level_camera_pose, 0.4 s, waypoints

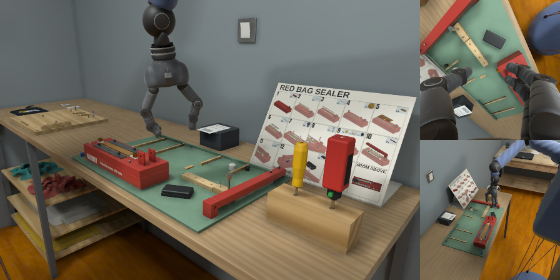R -98 217 814, 8 99 11, -99 10 -13, 70, tips 0 -49 177, 15 43 178, -15 43 178. Camera 406, 0 30 95, 100 0 0
R475554453508599511401510487070t500500500i500500500m500500500

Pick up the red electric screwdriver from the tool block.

R496549440510599512401509506058t500507500i500496499m500497499
